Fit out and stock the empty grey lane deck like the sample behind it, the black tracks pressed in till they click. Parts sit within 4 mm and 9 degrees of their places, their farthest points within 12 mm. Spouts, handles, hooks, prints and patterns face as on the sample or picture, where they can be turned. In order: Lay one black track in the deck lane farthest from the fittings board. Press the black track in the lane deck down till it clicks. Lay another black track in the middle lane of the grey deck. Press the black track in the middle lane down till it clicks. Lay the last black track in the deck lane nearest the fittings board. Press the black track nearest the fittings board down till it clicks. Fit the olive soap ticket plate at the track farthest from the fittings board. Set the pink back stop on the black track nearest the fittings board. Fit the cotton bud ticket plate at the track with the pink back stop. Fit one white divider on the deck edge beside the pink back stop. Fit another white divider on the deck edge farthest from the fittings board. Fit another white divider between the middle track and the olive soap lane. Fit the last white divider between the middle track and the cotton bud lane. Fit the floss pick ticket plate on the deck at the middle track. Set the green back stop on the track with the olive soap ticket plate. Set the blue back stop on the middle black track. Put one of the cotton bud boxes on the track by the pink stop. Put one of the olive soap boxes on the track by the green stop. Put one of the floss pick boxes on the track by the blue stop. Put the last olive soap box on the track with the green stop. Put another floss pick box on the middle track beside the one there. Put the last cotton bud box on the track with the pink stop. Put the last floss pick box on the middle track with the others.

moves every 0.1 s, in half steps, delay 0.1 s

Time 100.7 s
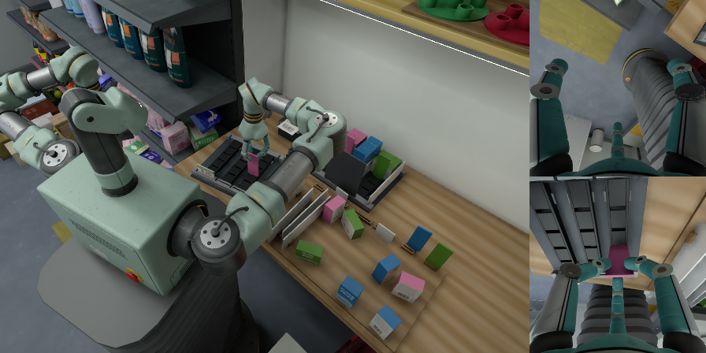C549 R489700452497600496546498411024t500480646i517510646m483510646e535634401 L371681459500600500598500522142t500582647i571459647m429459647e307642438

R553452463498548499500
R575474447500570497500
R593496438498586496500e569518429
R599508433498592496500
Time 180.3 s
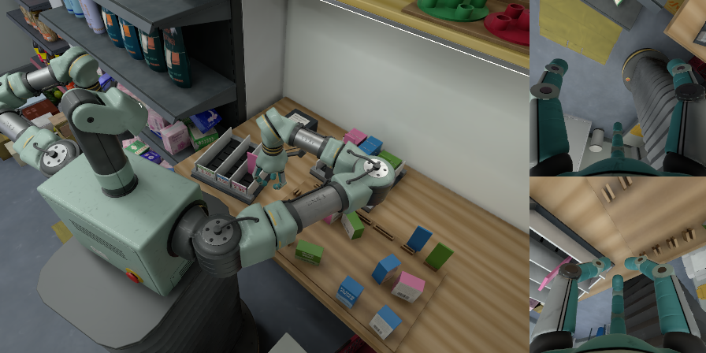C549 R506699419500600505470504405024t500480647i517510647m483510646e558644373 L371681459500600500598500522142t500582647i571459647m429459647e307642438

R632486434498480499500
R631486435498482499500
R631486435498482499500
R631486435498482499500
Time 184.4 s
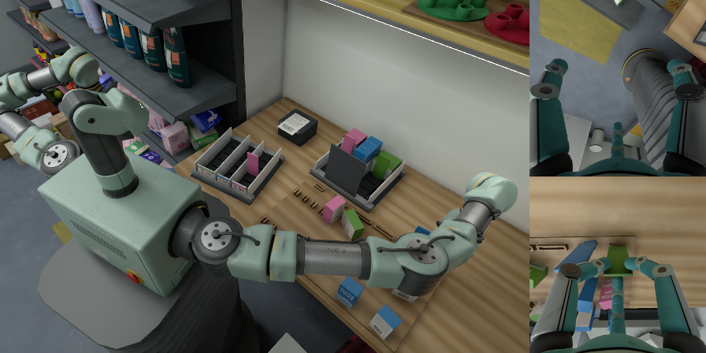C549 R623702364500600499525499403024t500480647i517510647m483510646e567642321 L372681459500600500598500522142t500582647i571459647m429459647e307642438

hold
Rt500506500i496497500m504498500
hold
Rt500506500i496497500m504498500
Rt500506500i495497500m504497500
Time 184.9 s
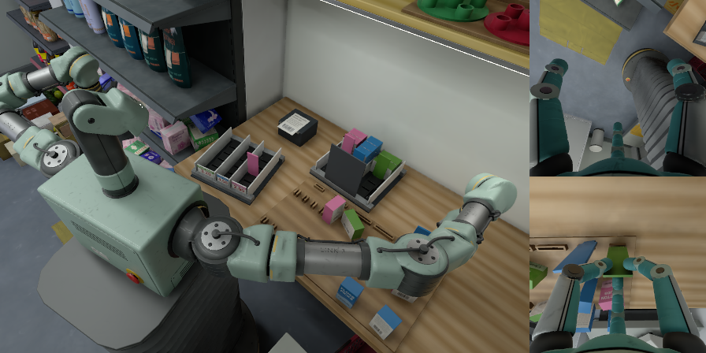C549 R623703364500600499525499403018t500484647i515508647m485509646e567642321 L372681459500600500598500522142t500582647i571459647m429459647e307642438

Rt500506500i495498500m504497500
Rt500506500i495497500m504497500
Rt500501500i495497500m501500500
R498498499t500500499i495497499m500500499
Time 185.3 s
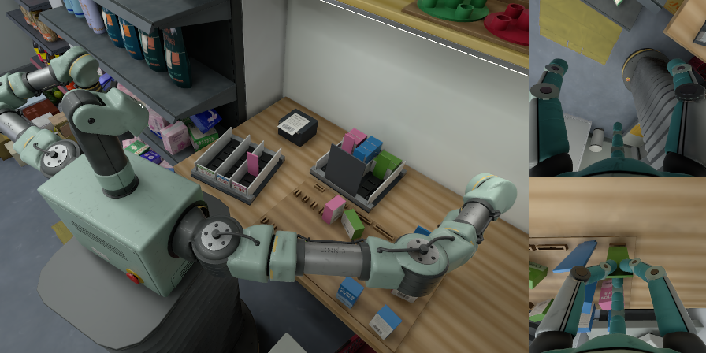C549 R623703364500600499525499403008t500490647i510506647m488507647e567642321 L372681459500600500598500522142t500582647i571459647m429459647e307642438

Rt500502499m502499499
Rt500507497i494497496m508495496
Rt500511495i489495493m513493493
Rt500512494i486493491m516491491
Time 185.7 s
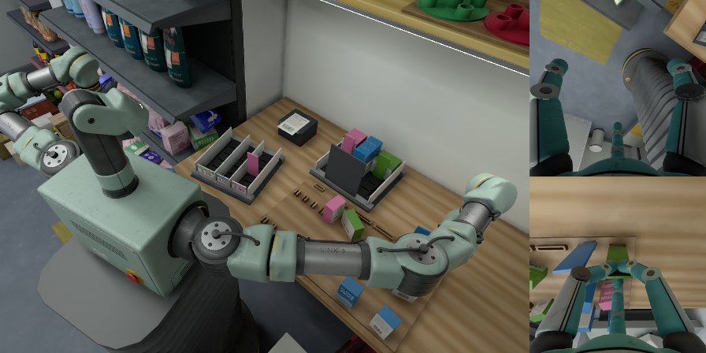C549 R623703364500600499525499403004t500491647i507503647m488507647e567642321 L372681459500600500598500522142t500582647i571459647m429459647e307642438

R498488499
R498470499
R497444500
R497418500
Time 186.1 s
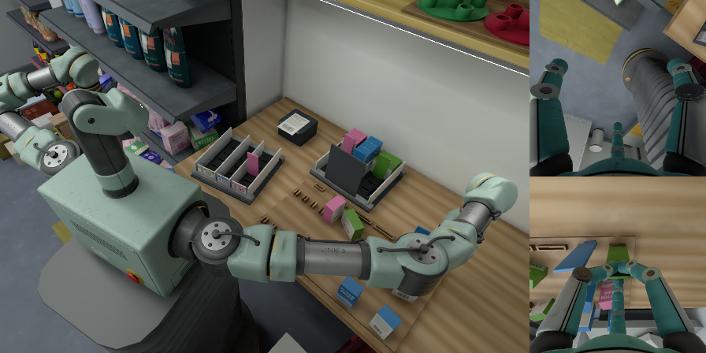C549 R623702364500600499525499403002t500493646i506503646m489507647e567641321 L372681459500600500598500522142t500582647i571459647m429459647e307642438

R479404504
R452404513500498500500
R414426524
R384454533500496500500
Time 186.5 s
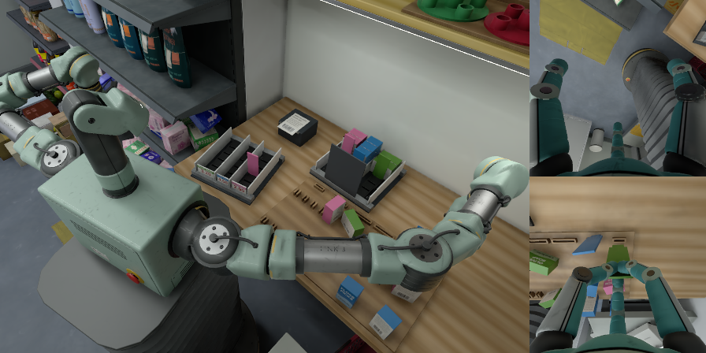C549 R620688365500600500525500403002t500493646i506503646m489507647e566636320 L372681459500600500598500522142t500582647i571459647m429459647e307642438

R368480538500496500500
R361492540500494500500e491502463
R360496542
R358498543499494502500
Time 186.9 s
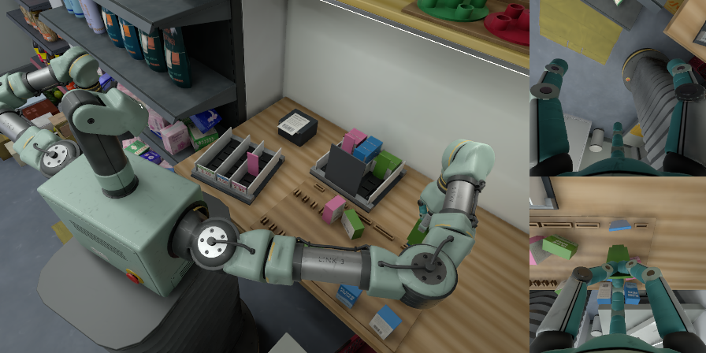C549 R601682371501600500528499404002t500493646i506503646m489507647e565636311 L372681459500600500598500522142t500582647i571459647m429459647e307642438

R357498542
R357498542500494503500
R358498540
R360498542502494501500
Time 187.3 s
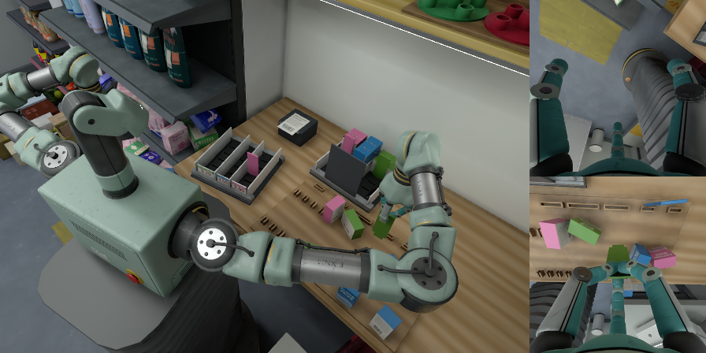C549 R577682378501600499530499405002t500493646i506503646m490507647e565636310 L372681459500600500598500522142t500582647i571459647m429459647e307643438

R360498542
R360498542502494501500
R361498546
R364498553500494503500
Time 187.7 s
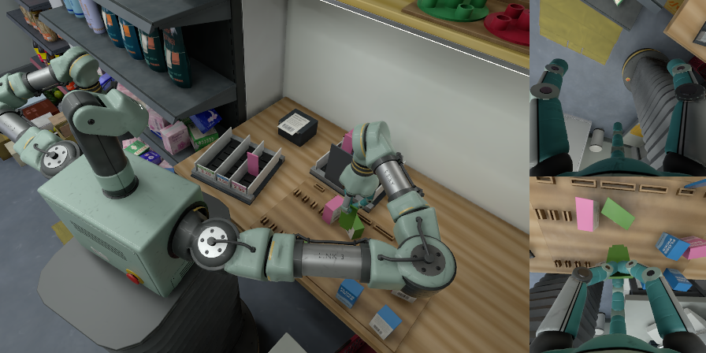C549 R554682385501600500533499406002t500493646i506503646m490507647e566634317 L372681459500600500598500522142t500582647i571459647m429459647e307643438

R371496563
R378496577499494502500
R386496588
R393498596502494501500i487495492m515491491e474484655
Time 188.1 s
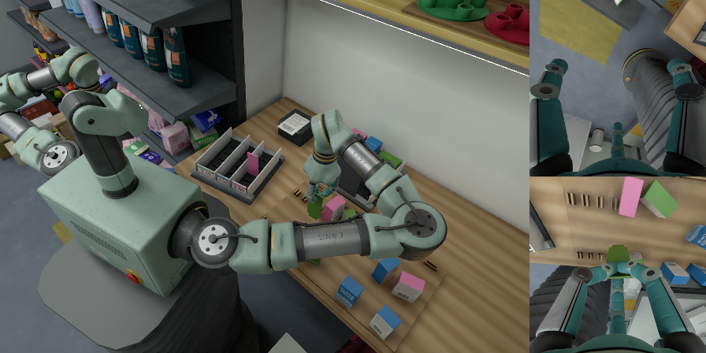C549 R532682395501600499536499407002t500493646i506503646m490507647e567632335 L371681459500600500598500522142t500582647i571459647m429459647e307643438

R396498599502496501500e463486652
R398498600502494501500
R399498601
R398496603502494501500
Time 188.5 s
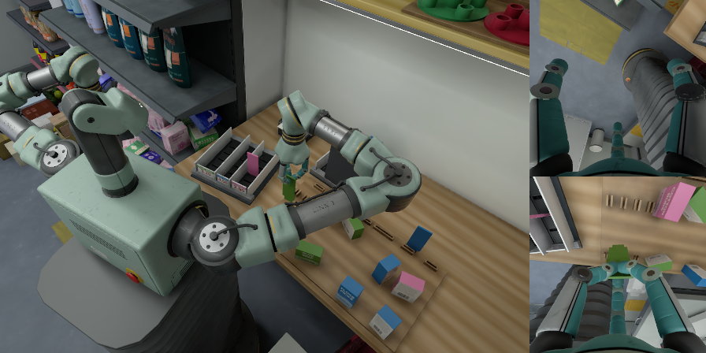C549 R515682412501600499539499408002t500493646i506503646m489507647e562629361 L371681459500600500598500522142t500582647i571459647m429459647e307642438

R399496604
R401496602502494501500
R401498602
R400498600503494500500
